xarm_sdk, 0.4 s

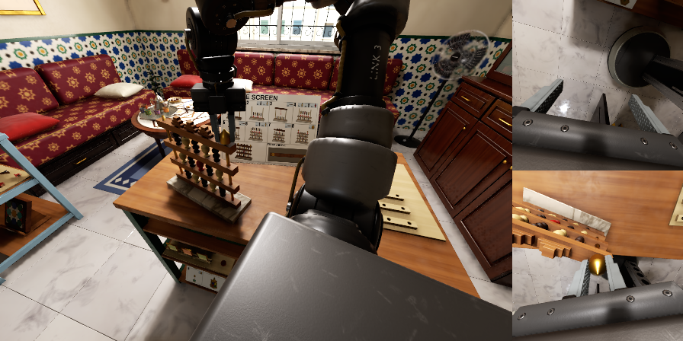R 354 -399 1065, 0 0 -100, -87 -49 0, 26. L 377 87 932, 0 0 -100, -97 -22 0, 110. Base. Head -62 40. Camera 91 -75 1296, 36 -68 -64, -88 -47 0
right.set_servo_cartesian([353.6, -398.9, 1065.0, 179.9, -0.2, -60.6])
right.set_gripper_position(201)
left.set_servo_cartesian([376.5, 87.1, 932.1, -179.9, -0.1, -77.1])
left.set_gripper_position(850)
base.move(0.0, 0.0, 0.0)
head.move(-61.7, 39.9)

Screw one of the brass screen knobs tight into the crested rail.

right.set_servo_cartesian([352.3, -398.7, 1063.8, 180.3, 0.1, -112.5])
right.set_gripper_position(1)
left.set_servo_cartesian([376.3, 87.2, 932.2, -179.9, -0.1, -77.1])
head.move(-61.6, 39.9)
